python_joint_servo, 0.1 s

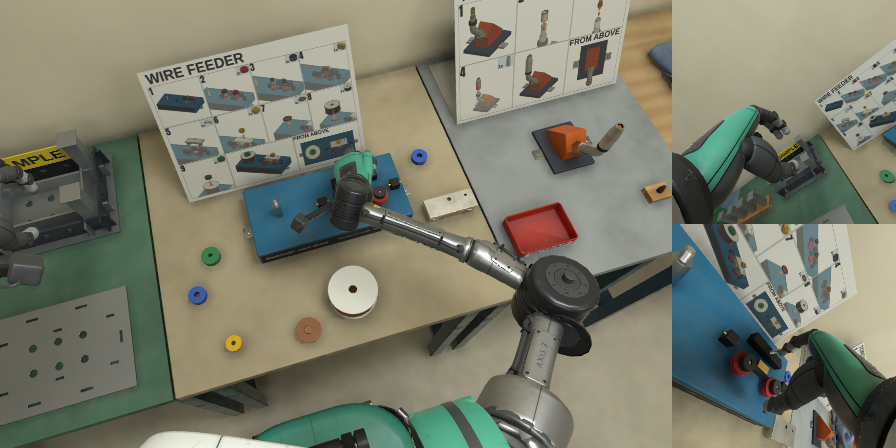R joints 65 50 -72 103 25 -79 47, 570 -256 112, 9 -40 -91, 100 2 9, 82, tips 15 -6 124, 23 82 127, 6 101 126, -10 41 66, -22 39 59. L joints 90 66 -48 123 -115 84 -134, 485 220 444, 37 -3 -93, -92 8 -37, 43, tips 15 -18 124, 24 -76 126, 6 -76 126, -10 -40 66, -22 -39 60. Torso joints 293. Camera 112 -97 986, 41 -9 -91, -28 -96 -3
right.servo_j([1.142, 0.874, -1.263, 1.798, 0.428, -1.370, 0.829])
right.gripper.move(0.082)
right.move_thumb(0.015, -0.006, 0.124)
right.move_index(0.023, 0.082, 0.127)
right.move_middle(0.006, 0.101, 0.126)
right.move_ring(-0.010, 0.041, 0.066)
right.move_little(-0.022, 0.039, 0.059)
left.servo_j([1.576, 1.156, -0.845, 2.155, -2.011, 1.458, -2.331])
left.gripper.move(0.043)
left.move_thumb(0.015, -0.018, 0.124)
left.move_index(0.024, -0.076, 0.126)
left.move_middle(0.006, -0.076, 0.126)
left.move_ring(-0.010, -0.040, 0.066)
left.move_little(-0.022, -0.039, 0.060)
torso.move(0.293)

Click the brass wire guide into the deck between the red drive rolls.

right.servo_j([1.117, 1.042, -1.186, 1.852, 0.570, -1.257, 0.774])
right.gripper.move(0.077)
right.move_thumb(0.015, 0.000, 0.124)
right.move_index(0.024, 0.091, 0.125)
right.move_middle(0.006, 0.090, 0.126)
right.move_ring(-0.010, 0.041, 0.065)
right.move_little(-0.021, 0.039, 0.059)
left.servo_j([1.580, 1.155, -0.843, 2.162, -2.010, 1.465, -2.326])
left.move_thumb(0.015, -0.017, 0.124)
left.move_index(0.024, -0.076, 0.125)
left.move_little(-0.021, -0.039, 0.060)
